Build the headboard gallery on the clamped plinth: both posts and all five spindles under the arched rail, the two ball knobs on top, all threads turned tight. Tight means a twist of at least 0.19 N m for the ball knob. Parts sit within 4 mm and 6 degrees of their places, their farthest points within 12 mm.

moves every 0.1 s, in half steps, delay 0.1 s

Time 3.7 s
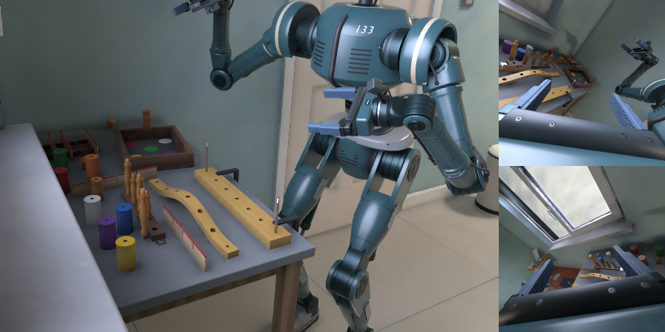C524 R463533591468513406415540535110e483598663 L543578506412516545535457584110e640618514

hold
R501500498
R506496494499496502500
R514490488498490506500
R523486480496484507500e496494501
R534480471493480510500e496490505
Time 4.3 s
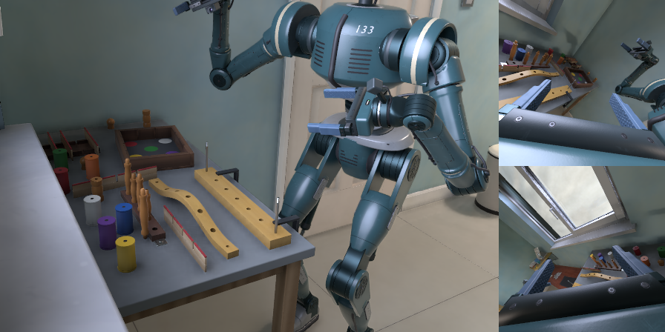C524 R465532590471512405413539531110e482598662 L543578506412516545535457584110e640618514

R544474466492474512500e491486503
R556468463489468513500e487484500
R565464462486464512500e487482500
R570460463483462514500e485480502
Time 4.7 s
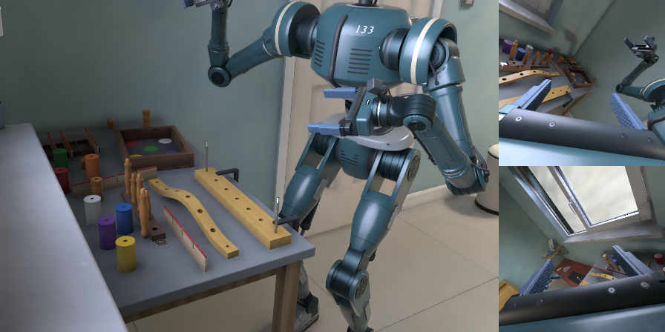C524 R474526583489505401406532512110e480595663 L543578506412516545535457584110e640618514

R573458467480460510500e485478502
R576452472477458505500e484476503
R572448477473460500500e485472502
R565446481470462495500e486472504
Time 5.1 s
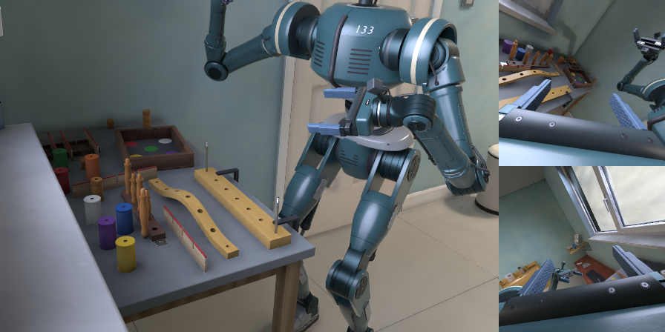C524 R490517575519491402405525479110e477589664 L543578506412516545535457584110e640618514

R551444485470466488500e486470504
R533442487471474480500e487466502
R511444485473484473500e487466507
R488450477475492467500e489464507
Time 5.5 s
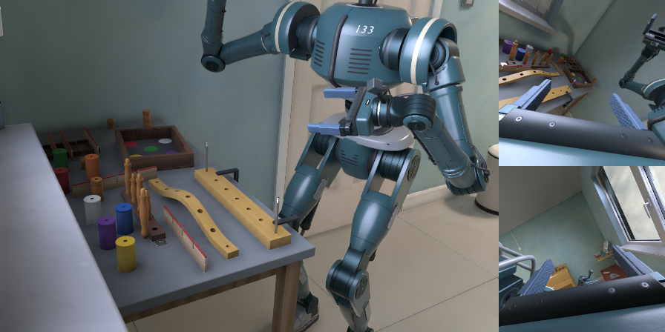C524 R502505572540468414416525452110e474582665 L543578506412516545535458584110e640618514

R461460471479502462500e491464508
R434474462487514456500e493462510
R411496455496526453500e495460515
R394522452504536453500e498460514
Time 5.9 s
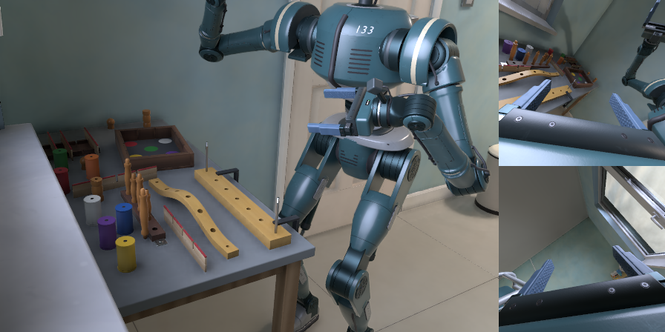C524 R494496565526446420425540448110e472574667 L543578506412516545535457584110e640618514

R378550453515544452500e499462516
R368580458527550454500e500462513
R366610472537554457500e504460520
R370634493544558461500
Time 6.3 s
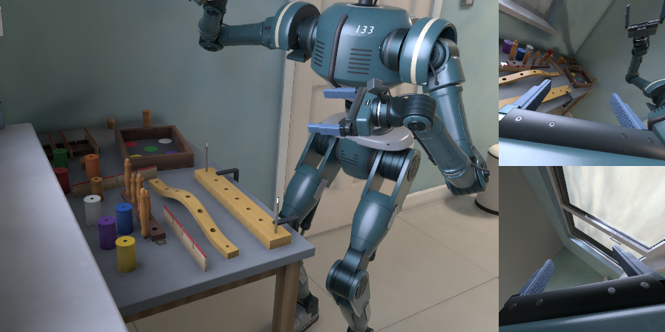C524 R468507555481453414432569477110e471566670 L543578506412516545535457584110e640618514

R382652515551558464500
R396664538559554466500
R414670561565550466500
R434664582567546469500
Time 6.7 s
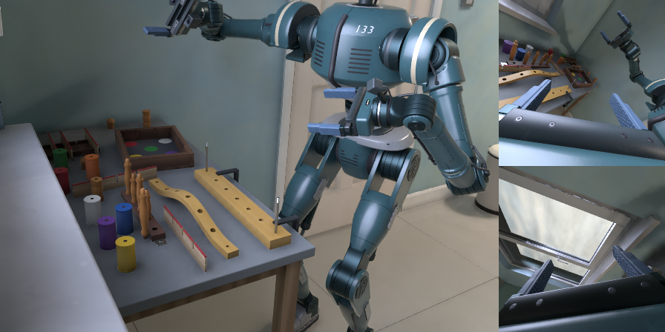C524 R442539558438496422455583532110e473558674 L543578506412516545535457584110e640618514

R455654597568542469500
R474640609566538471500
R491624615563532472500e508480513
R504604613559526473500e507488511
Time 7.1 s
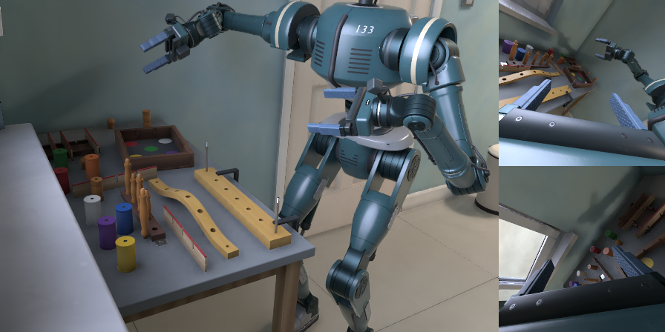C524 R431573578422545456491561579110e475551677 L543578506412516545535457584110e640618514

R513584605553522473500e508492509
R520566596546518475500e508492509
R523554585541514477500
R523538568533512481500
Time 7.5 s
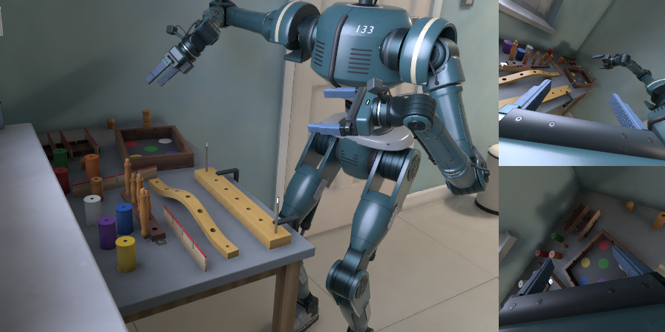C524 R434592602430571493515524596110e478548680 L543578506412516545535458584110e640618514

R519528554526510483500
R513518538516506488500
R508508521511502493500
R504502508
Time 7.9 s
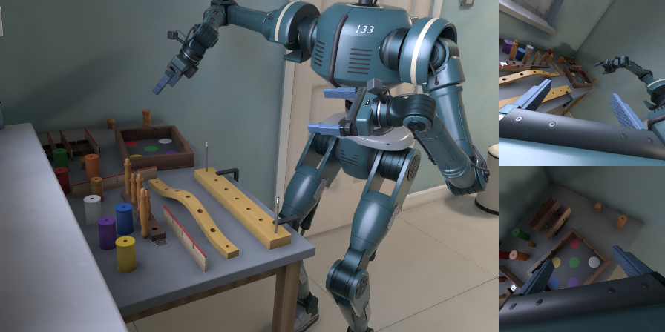C524 R438599614439578513523502597110e479546681 L543578506412516545535457584110e640618514

hold
hold
R496500505500502500460
R491504514500502500460
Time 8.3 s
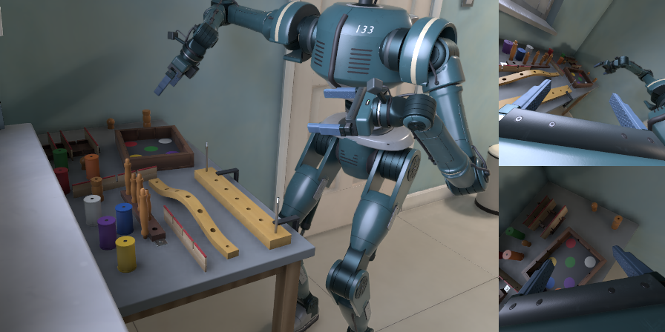C524 R438599615440579514523500597110e479546681 L543578506412516545535457584110e640618514

R481516534500500500460
R471530552500500500460
R466542563498500499460e536456524
R463546570497500501462e534466519
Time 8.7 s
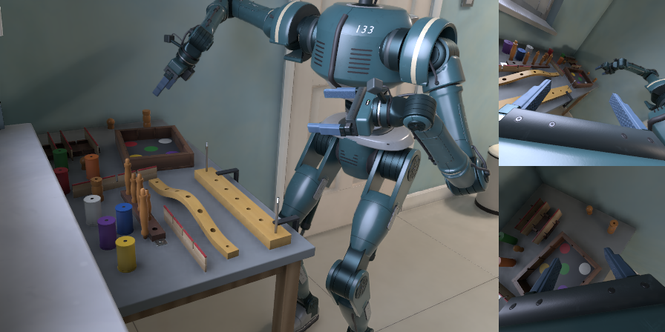C524 R433604624440579515524500597076e483540684 L543578506412516545535458584110e640618514

R460548573e527468513
R460548573500500500500e518474508
R460548573e511484504
R461548571e506492502
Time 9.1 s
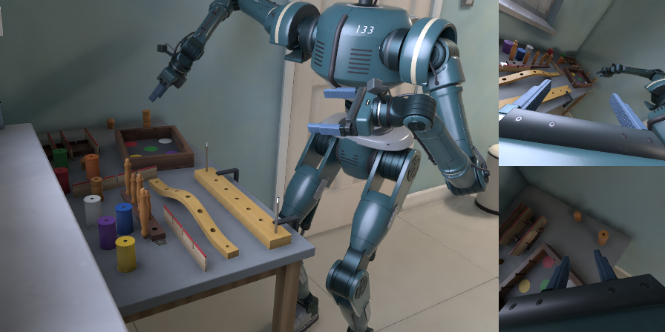C524 R425614640440579514524500597042e489533687 L543578506412516545535457584110e640618514

R464550560e496506499
R468548547
R477538526
R487524508
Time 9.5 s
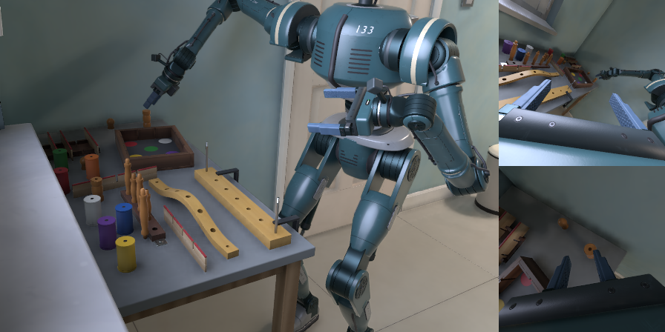C524 R417625652440579514524500597042e489534687 L543578506412516545535458584110e640618513

R494512500
hold
hold
hold
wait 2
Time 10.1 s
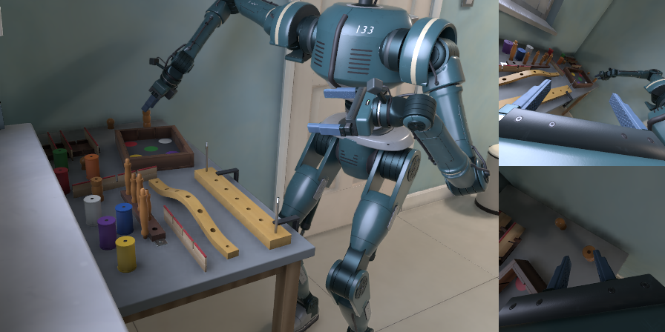C524 R416627652440579514524501597042e487536686 L543578506412516545535457584110e640618514

hold
R506504508
R512510516
R500524519
R484540516
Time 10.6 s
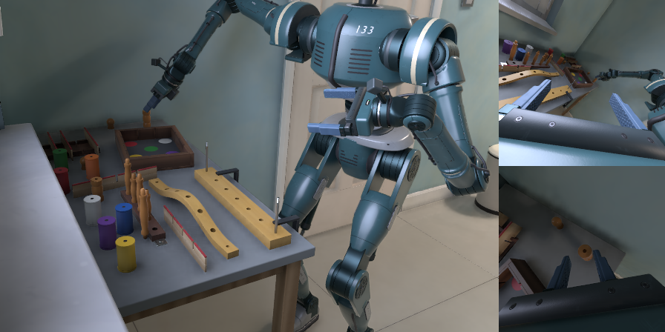C524 R417629655440579514524501597042e488535687 L543578506412516545535457584110e640618514

R477544512
R477536507
R482524505
R487518502
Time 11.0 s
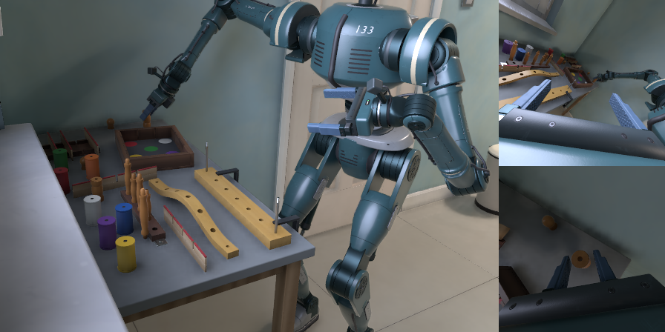C524 R412637657440579514524501597042e484540685 L543578506412516545535457584110e640618514

R493510502
hold
hold
R500500500500500500460
R500500500500500500460
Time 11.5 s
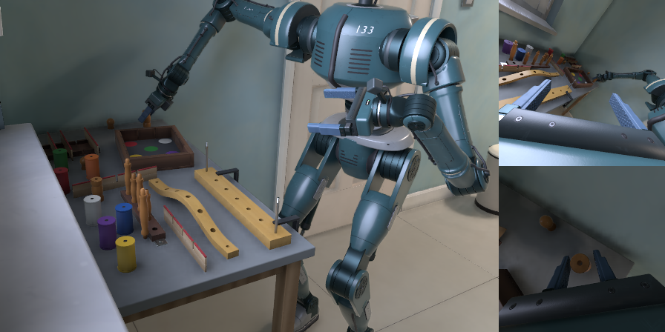C524 R411639657440579514524501597042e483542684 L543578506412516545535457584110e640618514

R500500500500500500460
hold
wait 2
R500498500
R500486500
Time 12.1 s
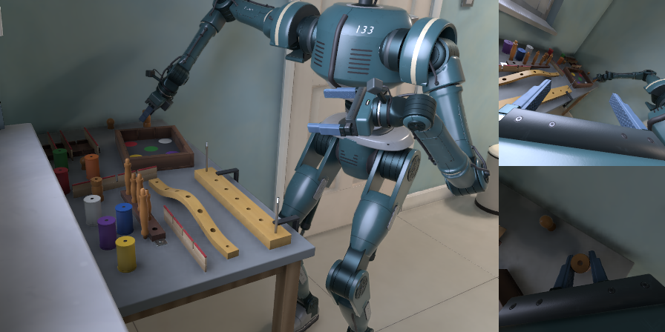C524 R411639657440579514524501597027e483542684 L543578506412516545535457584110e640618514

R500470500
R503452497
R507438490
R515422473e527466513
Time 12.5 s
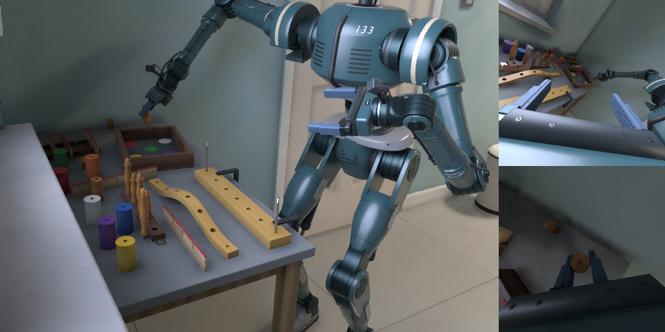C524 R411633657440579514524501597027e485538685 L543578506412516545535457584110e640618513

R525420453500498500500
R535440429500490500500
R541468410500484500500
R544484401500482500500
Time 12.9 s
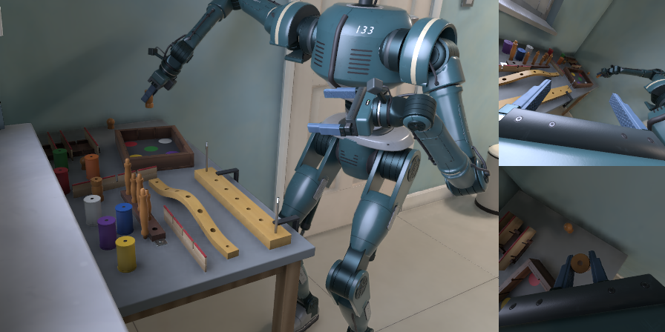C524 R417617647440579512521500598027e490532687 L543578506412516545535457584110e640618513

R545488397500482500500
R547488397498482499500
R547488397498482499500
R547486399500482500500
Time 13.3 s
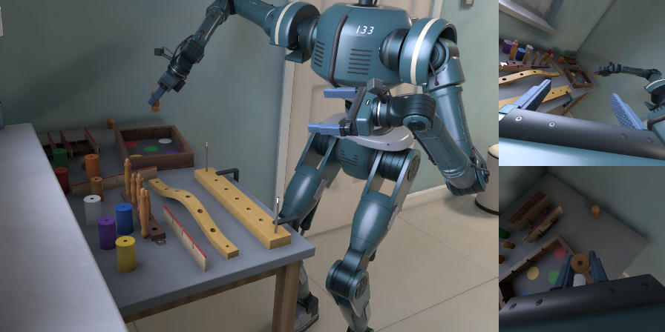C524 R427614625439579504507500600027e485538685 L543578506412516545535457584110e640618513

R547486397500482500500
R547488397499482502500
R548488400499482502500
R554486402500480500500e459578437
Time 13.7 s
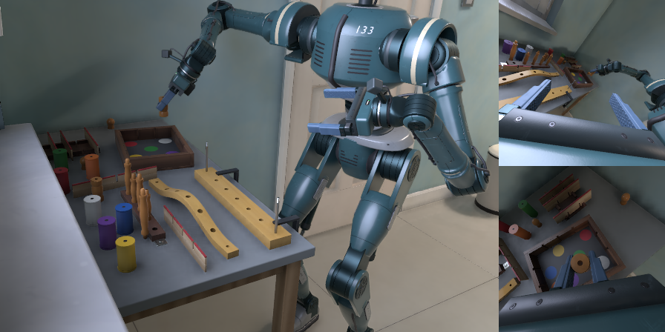C524 R437611603439579496494500600027e476552678 L543578506412516545535458584110e640618513

R561486406500480500500e463572430
R569486413500482500500
R576488419498484499500
R582488425500484500500
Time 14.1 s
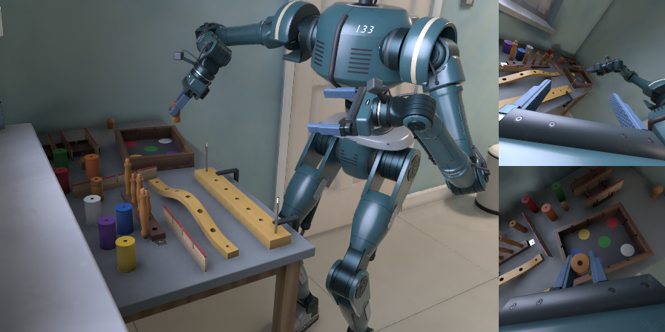C524 R450608582440579487480500598027e468569662 L543578506412516545535458584110e640618514

R587488431500484500500
R590488434500484500500
R593488439500484500500e489520389
R589490444500484500500e484476392
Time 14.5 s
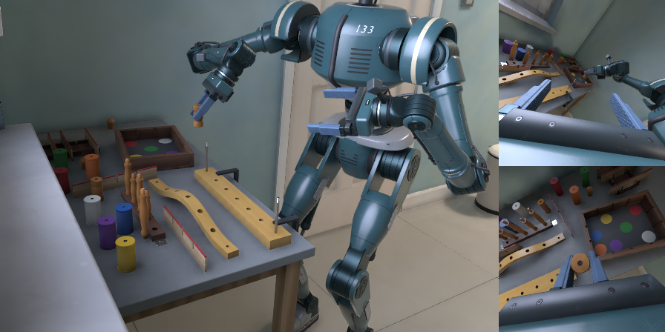C524 R469606567442579480468500595027e465582640 L543578506412516545535457584110e640618514

R578494453500486500500e481450406
R549508471501492498500e489456442
R521522488e495476477
R505518497e497490497
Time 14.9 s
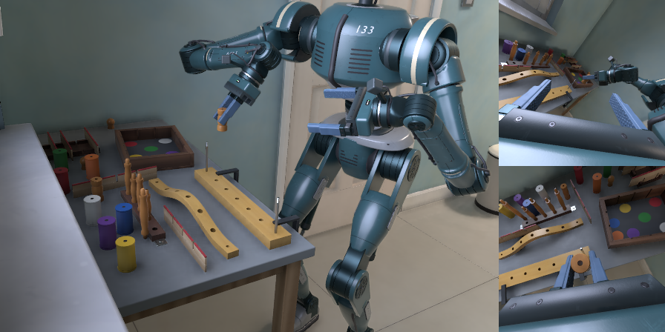C524 R485605557443578475459500591027e462575621 L543578506412516545535457584110e640618514

hold
hold
R500500500
hold
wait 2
